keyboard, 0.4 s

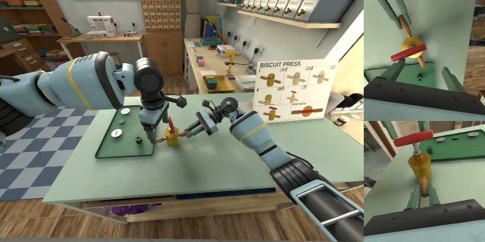R 28 430 346, -83 48 -27, -31 -1 95, 19. L -83 347 293, 1 100 0, -30 1 -95, 94. Base. Camera 472, 0 71 70, 100 0 0

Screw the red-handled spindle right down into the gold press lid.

R> x12 L> d8 f1 w17
